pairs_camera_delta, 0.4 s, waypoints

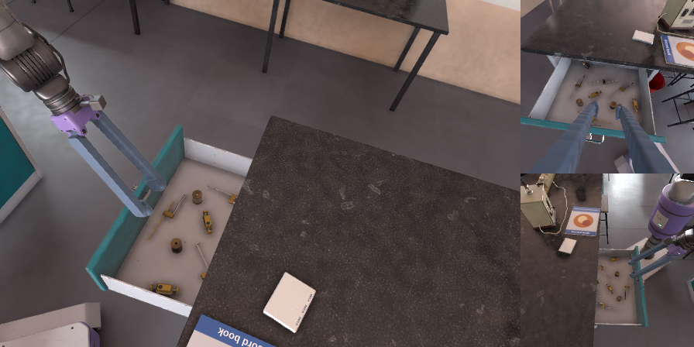R -300 60 923, 34 66 67, -27 75 -60, 58. Camera 1703, 13 -59 -80

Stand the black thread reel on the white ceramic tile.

position x=+33 y=+70 z=+33 rotation rx=-0.1 ry=+0.5 rz=-0.9
